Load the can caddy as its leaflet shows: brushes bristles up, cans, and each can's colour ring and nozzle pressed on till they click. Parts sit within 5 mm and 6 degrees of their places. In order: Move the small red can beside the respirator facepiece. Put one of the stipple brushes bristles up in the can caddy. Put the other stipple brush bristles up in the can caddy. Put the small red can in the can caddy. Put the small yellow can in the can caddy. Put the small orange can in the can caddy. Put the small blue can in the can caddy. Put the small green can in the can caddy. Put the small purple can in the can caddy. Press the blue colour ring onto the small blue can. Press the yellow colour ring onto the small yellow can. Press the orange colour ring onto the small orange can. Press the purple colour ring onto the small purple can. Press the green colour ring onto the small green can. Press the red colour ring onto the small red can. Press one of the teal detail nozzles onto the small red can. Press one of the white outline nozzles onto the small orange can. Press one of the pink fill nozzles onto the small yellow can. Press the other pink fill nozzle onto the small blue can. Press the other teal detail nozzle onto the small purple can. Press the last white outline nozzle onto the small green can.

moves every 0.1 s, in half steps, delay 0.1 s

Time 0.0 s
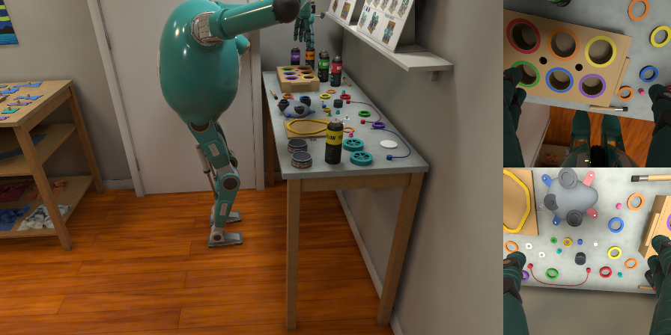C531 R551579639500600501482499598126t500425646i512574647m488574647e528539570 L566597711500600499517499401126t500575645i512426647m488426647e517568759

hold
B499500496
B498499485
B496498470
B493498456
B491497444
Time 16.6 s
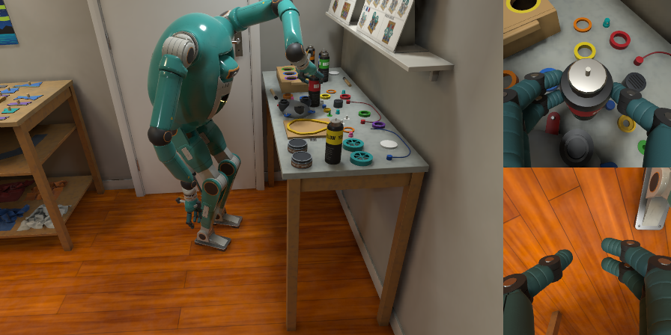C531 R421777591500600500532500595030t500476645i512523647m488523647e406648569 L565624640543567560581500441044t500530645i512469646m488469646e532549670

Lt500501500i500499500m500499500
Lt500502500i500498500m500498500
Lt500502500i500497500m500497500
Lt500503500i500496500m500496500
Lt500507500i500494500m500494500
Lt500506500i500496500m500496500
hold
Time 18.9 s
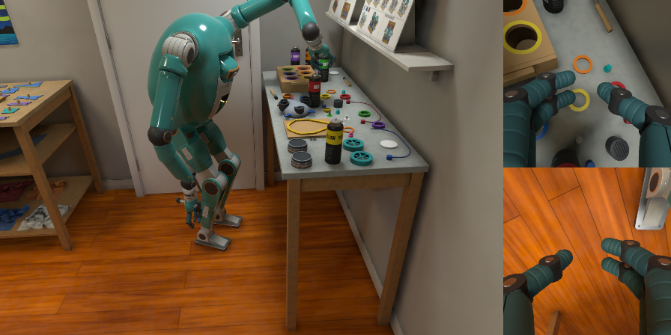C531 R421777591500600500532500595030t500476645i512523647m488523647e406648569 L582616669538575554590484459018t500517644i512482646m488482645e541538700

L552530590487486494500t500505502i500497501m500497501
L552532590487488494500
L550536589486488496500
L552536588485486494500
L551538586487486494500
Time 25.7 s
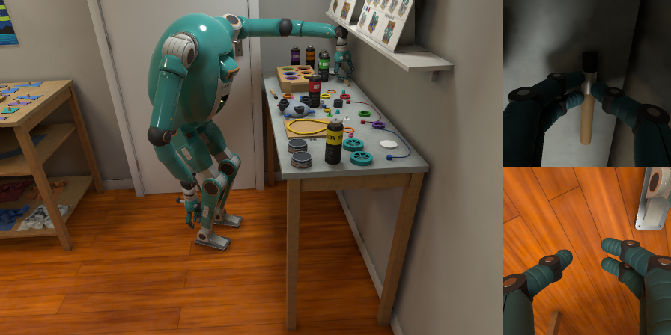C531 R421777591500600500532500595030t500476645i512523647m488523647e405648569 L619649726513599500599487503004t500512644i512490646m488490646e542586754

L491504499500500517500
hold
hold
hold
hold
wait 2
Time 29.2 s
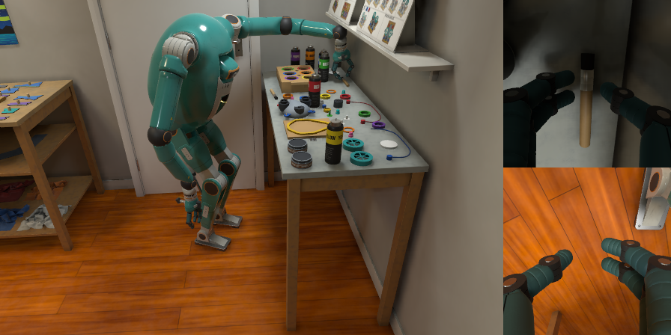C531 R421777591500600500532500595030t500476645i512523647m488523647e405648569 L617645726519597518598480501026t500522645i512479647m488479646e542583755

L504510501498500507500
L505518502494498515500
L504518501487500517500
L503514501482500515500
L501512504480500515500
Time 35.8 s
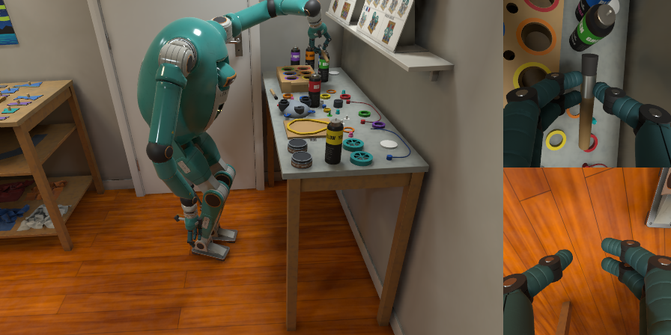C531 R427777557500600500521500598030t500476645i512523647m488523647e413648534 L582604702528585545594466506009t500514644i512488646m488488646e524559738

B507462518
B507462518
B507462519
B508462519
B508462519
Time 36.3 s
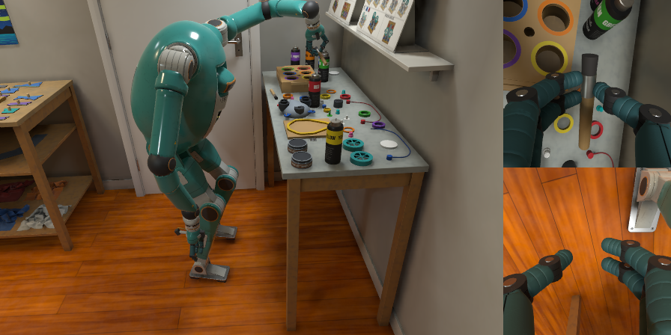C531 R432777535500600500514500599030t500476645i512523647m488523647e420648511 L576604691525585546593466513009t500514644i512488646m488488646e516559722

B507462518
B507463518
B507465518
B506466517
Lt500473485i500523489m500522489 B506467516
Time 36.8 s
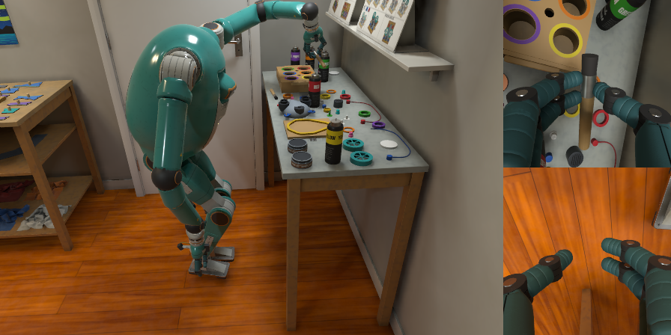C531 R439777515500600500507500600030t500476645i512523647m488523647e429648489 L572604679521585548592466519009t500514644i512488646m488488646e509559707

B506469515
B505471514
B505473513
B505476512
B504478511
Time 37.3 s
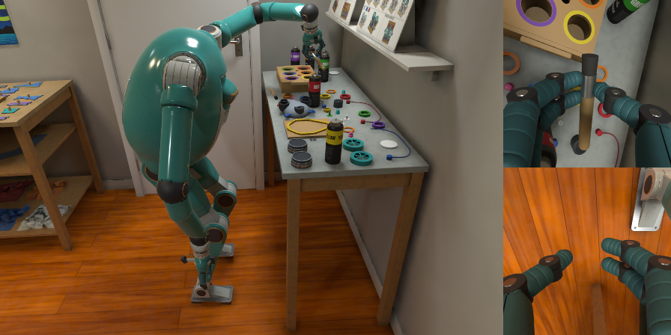C531 R446777498500600500501500600030t500476645i512523647m488523647e437648472 L569604670518585549591466525009t500514644i512488646m488488646e505559694

B503481509
B503484508
B502487506
B502490505
B501493503
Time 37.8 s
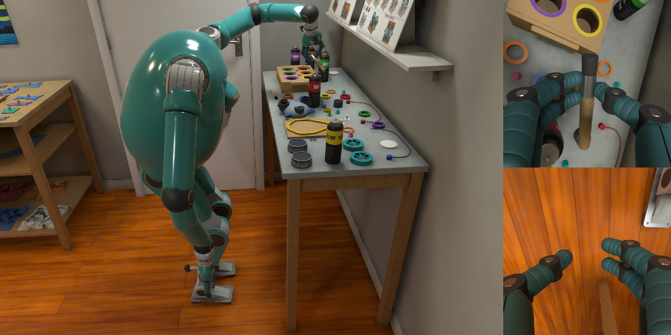C531 R450777488500600500498500600030t500476645i512523647m488523647e442648462 L567604665517585550590466528009t500514644i512488646m488488646e502559686

B500496502
hold
hold
hold
hold
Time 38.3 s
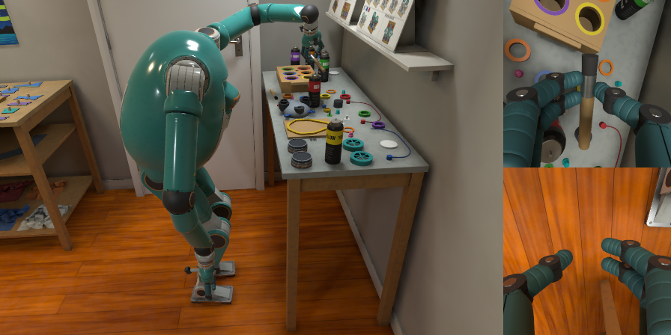C531 R451777486500600500497500600030t500476645i512523647m488523647e443648460 L567604664516585550590466528009t500514644i512488646m488488646e502559685

hold
L500498500
R496506499e492506501 L500496500
R492514501501500502500e484514503 L500498500e503510501
R494518500e484518501 L498502501e503516503
R504514501e487516500 L500500500e503516503
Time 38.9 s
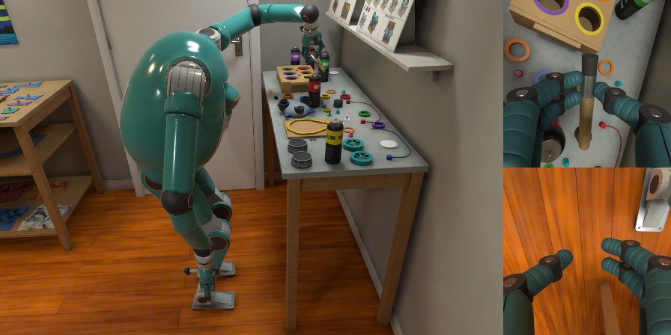C531 R450778487499600500497500600030t500476645i512523647m488523647e442650461 L567604664516585550590466528009t500514644i512488646m488488646e502560685

R511506501499500498500e492510501
hold
hold
hold
L496504520512506504500e494494500
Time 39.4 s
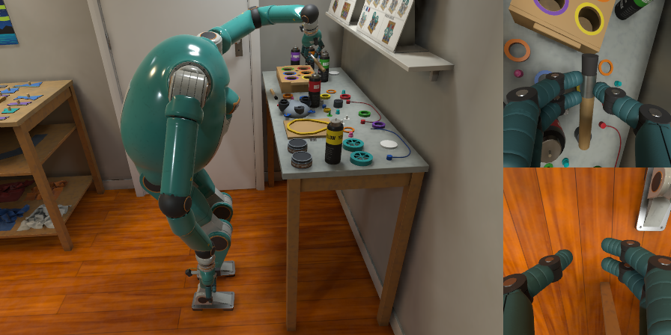C531 R451780487499600500497500600030t500476645i512523647m488523647e440652461 L567604664517585550590466528009t500514644i512488646m488488646e503562685

L493508541525510506500e487488505
L492508549532512506500e487492506
L492510551532514508500e490504508
L492508551533514510500e487506511
L490510552535514509500e485504512
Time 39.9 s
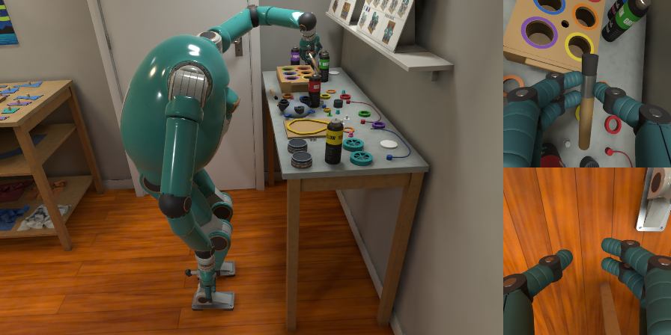C531 R451780487499600500497500600030t500476645i512523647m488523647e440652461 L566605674518573566593466512009t500514644i512488646m488488646e500561687

L490510552534514507500
L490510552532512508500
L490510552532512508500
L489510553534512507500
L489512553534512507500
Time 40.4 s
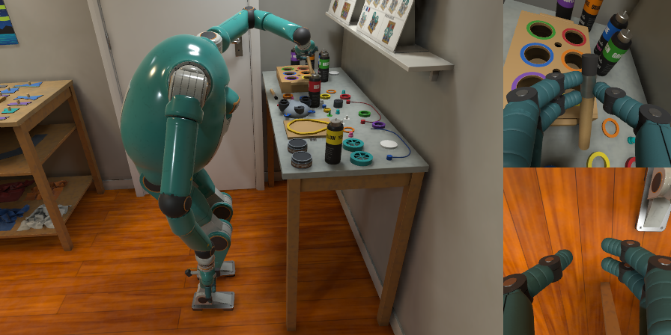C531 R451780486499600500497500600030t500476645i512523647m488523647e440652461 L563608689523550583596473490009t500514644i512488646m488488646e496562690

L489510553532512508500
L485510550532510508500
L482510546534510507500
L481512543535510509500
L480510539532508508500e484504508
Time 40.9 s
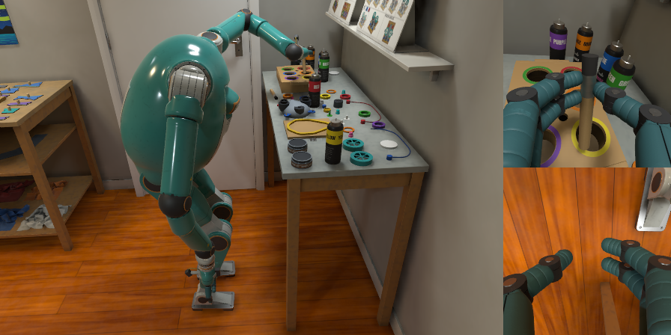C531 R451780487499600500497500600030t500476645i512523647m488523647e440652461 L560610704530524592595486473009t500514644i512488646m488488646e490565694

Re500502500 L483510525525506506500e501486497
L486506515520504504500e516466484
L487504513516504503500e521462480
L488504515513502502500e523466479
L491502510507500502500e514480487
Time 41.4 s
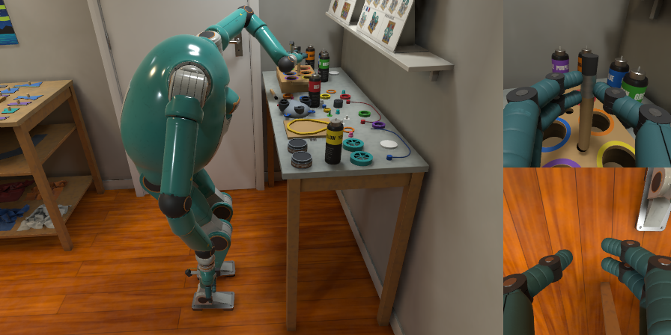C531 R451780486499600500497500600030t500476645i512523647m488523647e440652461 L555611711535503594594498465009t500514644i512488646m488488646e491560692

L495500504503500501500
hold
hold
L508504499
L515510499501500497500
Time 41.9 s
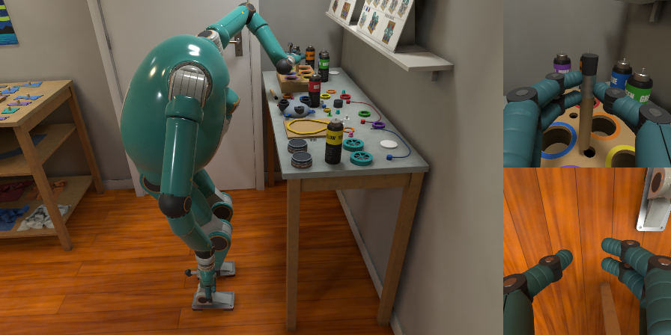C531 R451780487499600500497500600030t500476645i512523647m488523647e440652461 L554611712535500594594500465009t500514644i512488646m488488646e493558691

L512512498
L504512499
L500512500
L500514500
L500514500
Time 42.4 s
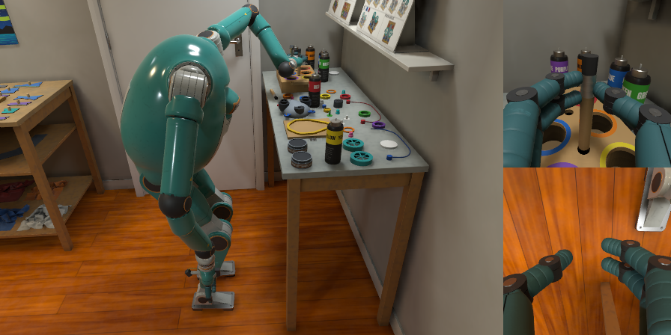C531 R451780486499600500497500600030t500476645i512523647m488523647e440652461 L556615712535499594594499465009t500514644i512488646m488488646e496560689

L500512500
L500508500
hold
hold
hold
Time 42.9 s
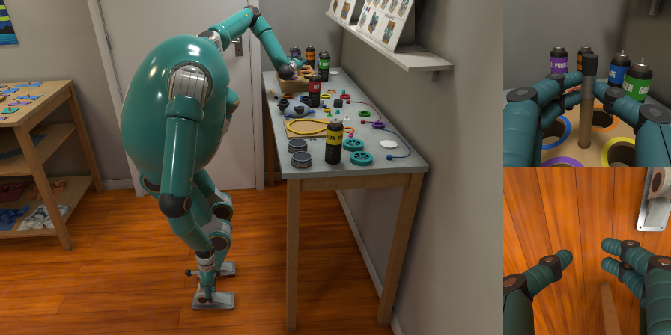C531 R451780486499600500497500600030t500476645i512523647m488523647e440652461 L556617712535499594594499465009t500514644i512488646m488488646e498561688

L502522499
L502542499
L500546500t500474486
L500538500
L500528500
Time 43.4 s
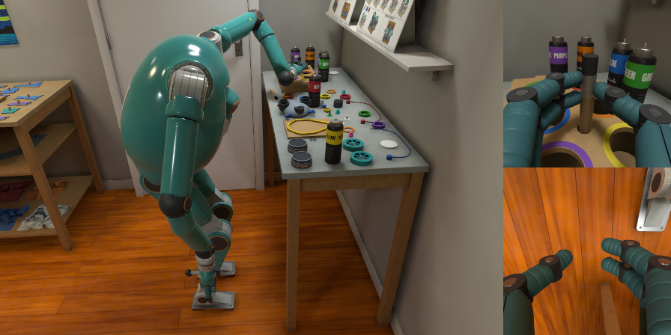C531 R451780487499600500497500600030t500476645i512523647m488523647e440652461 L556625712535499594594499465009t500514644i512488646m488488646e501565687

L500516500t500480490i500517492m500517492
L500506500t500493498i500506498m500506498
Lt500501500i500499500m500499500
Lt500502500i500498500m500498500
Lt500503500i500497500m500497500
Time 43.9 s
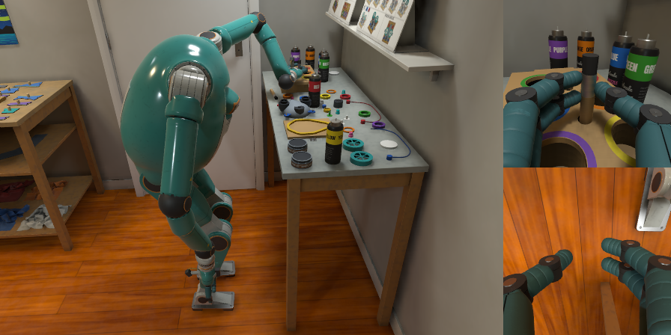C531 R451780486499600500497500600030t500476645i512523647m488523647e440652461 L556628712535499594594499465012t500516645i512487647m488486646e503567686

Lt500503500i500496500m500496500
Lt500505500i500494500m500494500
Lt500503500
Lt500502500
Li500498500
hold
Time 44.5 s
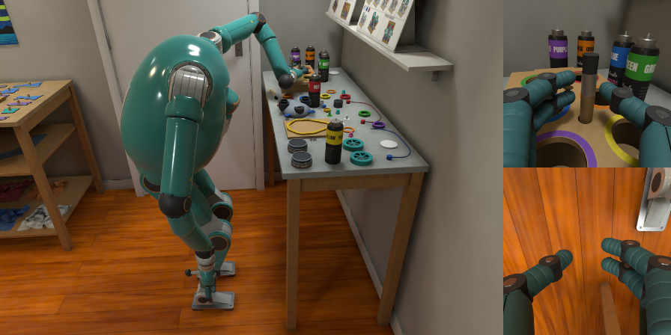C531 R451780487499600500497500600030t500476645i512523647m488523647e440652461 L556628712535499594594499465025t500522645i512480647m488480646e503568686

hold
L500482500
L498462501
L498452501
L500450500501500502500e477466506
L500448500499500504500e475466507
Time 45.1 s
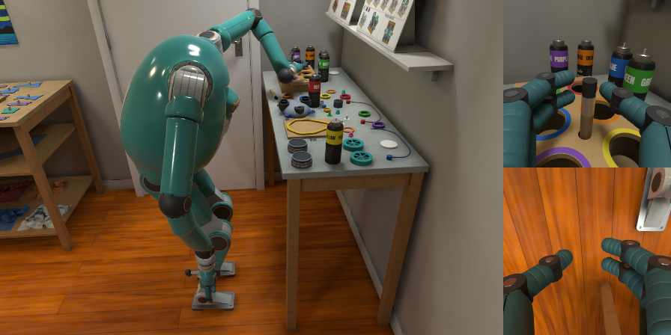C531 R451780486500600500497500600030t500476645i512523647m488523647e440652461 L556620712535499594594499465025t500522645i512479647m488480646e500564688

L499450498497500510500e461468516
L496464495491504524500e450480521
L493482492488508538500e445488523
L490490489487512543500e436500529
L486490484487516543500
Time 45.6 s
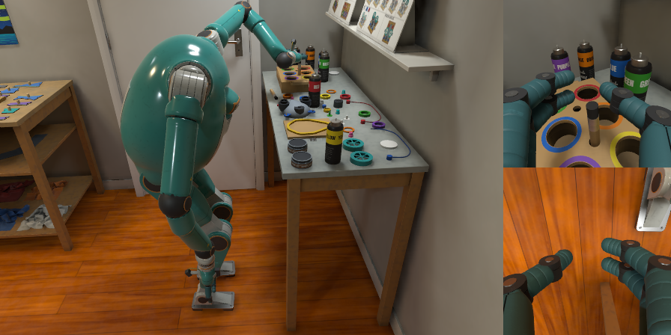C531 R451780487499600500497500600030t500476645i512523647m488523647e440652461 L555611710538514591590518460025t500522645i512479647m488480646e488556692

L483492482488520540500
L484494478490526539500
L481498477492528539500
L481502475492530537500
L481504475492532537500
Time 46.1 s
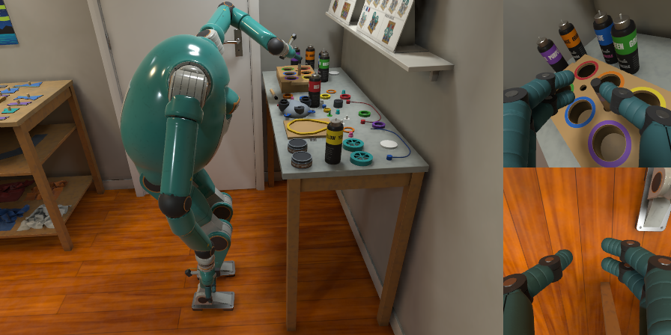C531 R451780486500600500497500600030t500476645i512523647m488523647e440652461 L551610704547538580567544440025t500522645i512479647m488480646e470557698

L480508473493532536500
L480510473495534535500
L481514475495536534500
L479518476495536534500
L479520476495536534500
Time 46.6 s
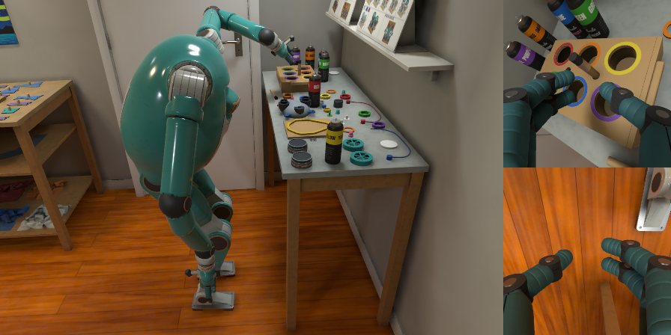C531 R451780487500600500497500600030t500476645i512523647m488523647e440652461 L545613696553560560526556421025t500522645i512479647m488480646e454561701

L479522476497536533500
L477524476497536533500
L477526476494538532500
L477526476494538532500
L475526477496538531500
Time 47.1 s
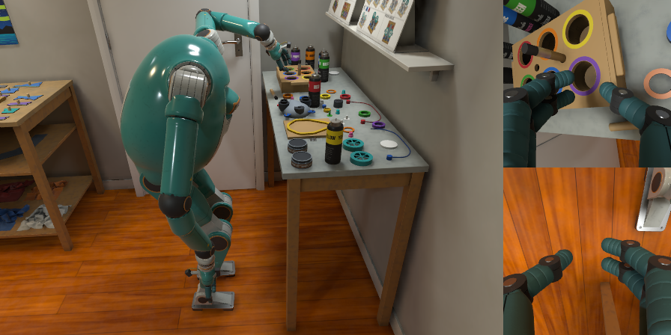C531 R451780487499600500497500600030t500476645i512523647m488523647e440652461 L539620689549578539480553418025t500522645i512479647m488480646e445564700

L475526477496538531500
L474528479494540532500e492508501
L472528480493540530500
L471526478495542529500
L471526478495542529500
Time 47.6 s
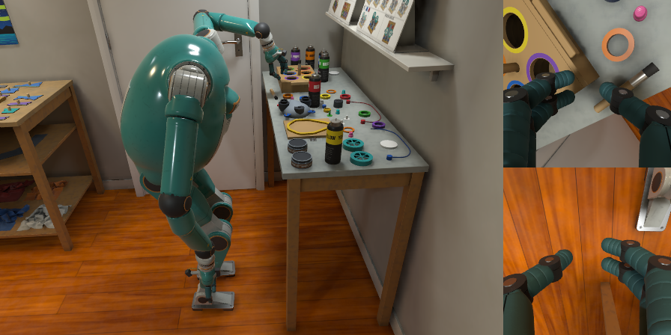C531 R451780486499600500497500600030t500476645i512523647m488523647e440652461 L531628682535592519437538432025t500522645i512479647m488480646e442564700

L473526478495542529500
L476528479495544529500
L481528481495546527500
L488528483495544527500
L495530485495542527500
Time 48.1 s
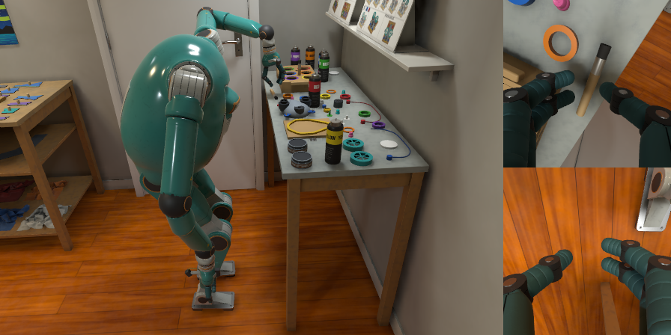C531 R451780487499600500497500600030t500476645i512523647m488523647e440652461 L524636676514599504408514464025t500522645i512479647m488480646e446562700

L502528489495536523500
L502518495498520513500
hold
L500500500500502500500
hold
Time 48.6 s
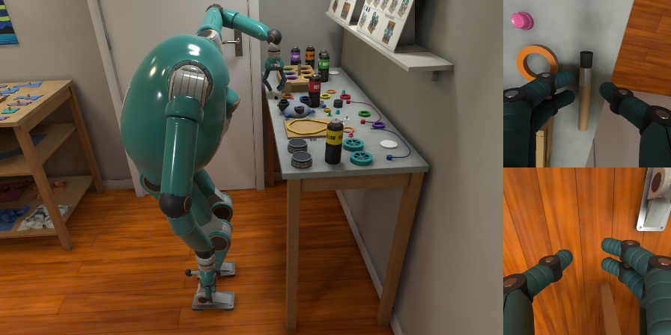C531 R451780487499600500497500600030t500476645i512523647m488523647e440652461 L523641674500600500401500485025t500522645i512479647m488480646e457559700

hold
L499518504
L500536506500498500500
L499534504
L501524502t500496500i500504500m500503500
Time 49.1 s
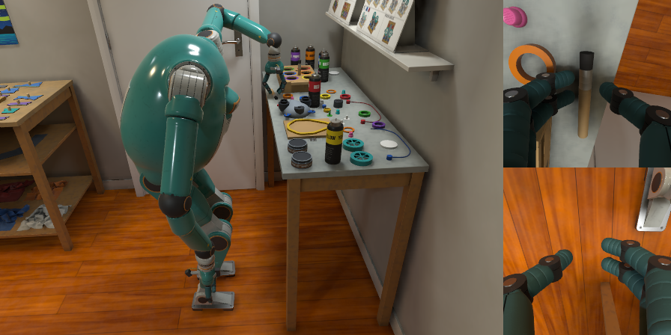C531 R451780486499600500497500600030t500476645i512523647m488523647e440652461 L523646675500600500401500484025t500522645i512479647m488480646e458559700

L501518502i500505500m500504500
L500516500t500496500i500505500m500504500
L500510500t500496500i500505500m500504500
L500504500t500496500i500505500m500504500
Lt500496500i500505500m500504500
